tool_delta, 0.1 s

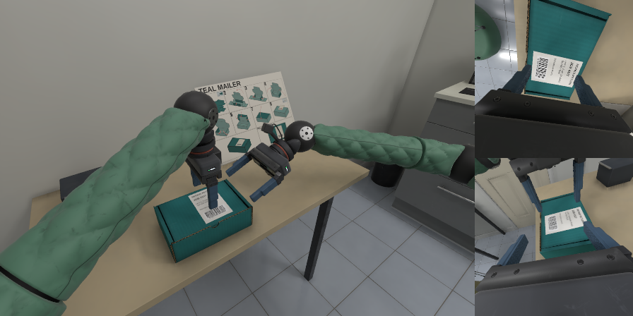R 4 385 481, -79 40 -47, -52 -1 85, 110. L -90 382 445, -2 100 3, -52 -4 85, 84. Base. Camera 504, -1 54 84, 100 2 0

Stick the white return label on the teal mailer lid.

R503497452499494497500 L538487474500500500500 B500500500
